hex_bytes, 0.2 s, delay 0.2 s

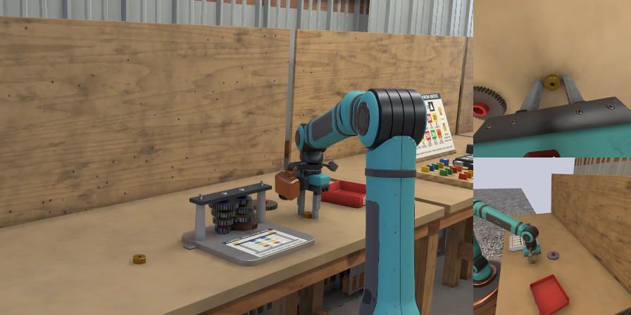R 228 511 1739, 0 100 0, 71 0 -70, 42. Camera 525, 1 20 98, 100 -3 0

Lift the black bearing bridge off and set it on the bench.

7D87F85FD8008008009EB
